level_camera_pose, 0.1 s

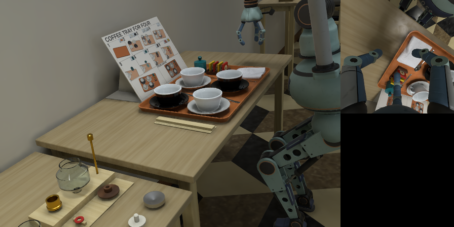R 332 407 1594, 4 100 -5, -50 -2 -87, 74, tips 0 -45 147, 39 22 146, -39 22 146. Base. Camera 1305, -4 41 91, 99 11 0
R583602649504600495450498413074t500500500i500500500m500500500 B500500500

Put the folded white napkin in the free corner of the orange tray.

R587596656502600499450500413075i501501500m499500500
